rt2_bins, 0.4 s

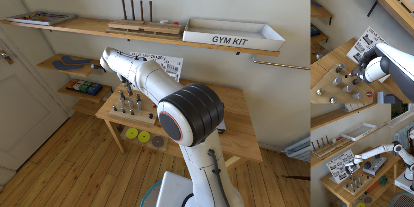R 555 556 191, 8 2 -100, 98 17 9, 17, tips 22 47 176, 35 83 178, 8 86 178, -14 57 84, -30 58 76. Base. Head 19 47. Camera 16 185 680, 64 22 -73, 32 -95 0

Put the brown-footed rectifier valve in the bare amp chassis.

0 131 82 174 134 116 150 251 128 128 128 128 128 128 128 128 128 127 130 126 128 129 127 128 128 128 128 128
